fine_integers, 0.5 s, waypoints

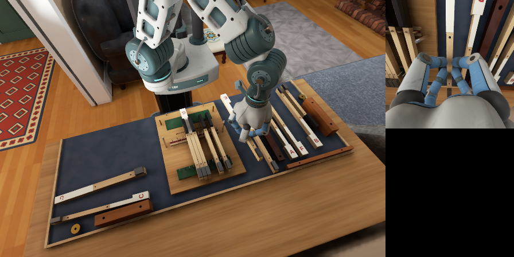R 470 165 84, 0 0 -100, 67 74 0, 17, tips 0 -19 156, 18 0 156, 0 17 156, -19 0 156. Base. Camera 751 -75 621, -55 11 -83, 29 96 -6
46969,16457,8385,11336,29286,2,1694,0,-1857,15604,1774,0,15605,0,1737,15581,-1900,0,15558,0,0,0

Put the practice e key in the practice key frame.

46943,11530,15143,11467,29253,-2,240,0,-96,14704,-820,0,14008,0,-780,14005,643,0,14062,-5,0,-8
